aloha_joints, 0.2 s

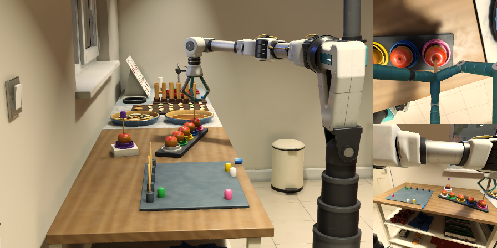R joints 84 77 -77 41 -95 92 -76, 457 -757 936, 1 0 -100, -77 -64 -1, 0, tips 0 -2 164, 4 3 164, -5 3 164. Torso joints 340. Base. Camera 571 1597 1379, -3 -98 -22, -100 3 -1
[1.472, 1.349, -1.339, 0.718, -1.659, 1.599, -1.333, 0.00, 0.000, -0.002, 0.164, 0.004, 0.003, 0.164, -0.005, 0.003, 0.164, 0.340, 0.000, 0.000, 0.000]

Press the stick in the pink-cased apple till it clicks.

[1.445, 1.335, -1.347, 0.687, -1.643, 1.579, -1.351, 0.21, 0.000, 0.020, 0.148, -0.025, -0.015, 0.143, 0.023, -0.014, 0.143, 0.339, 0.000, 0.000, 0.000]
